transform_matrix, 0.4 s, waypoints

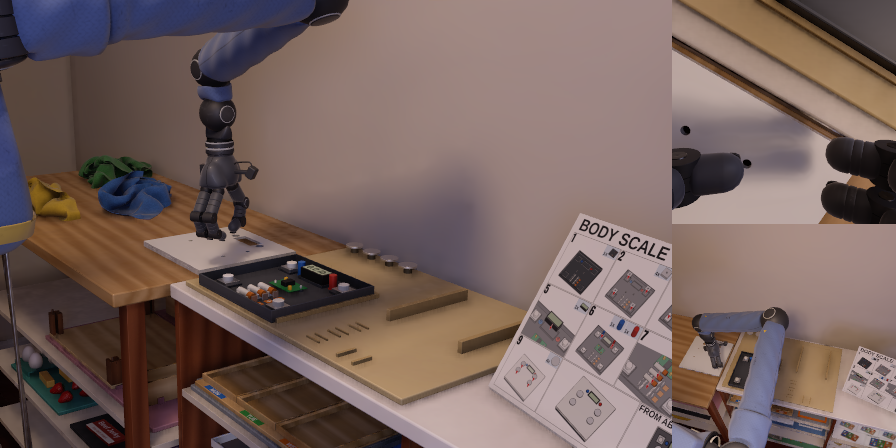R 680 186 74, 2 -3 -100, -89 -45 -1, 48, tips 0 -36 159, 15 34 160, -15 35 160. Base. Camera -240 -1405 588, 59 77 -26, 80 -61 2
matrix: 0.454 -0.891 0.025 0.680 -0.890 -0.454 -0.034 0.186 0.042 -0.006 -0.999 0.074; gripper: 0.048; thumb: 0.000 -0.036 0.159; index: 0.015 0.034 0.160; middle: -0.015 0.035 0.160
base: 0.000 0.000 0.000

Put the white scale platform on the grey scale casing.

matrix: 0.033 -0.999 0.005 0.696 -0.999 -0.033 -0.001 0.290 0.001 -0.005 -1.000 0.067; gripper: 0.049; index: 0.015 0.035 0.160
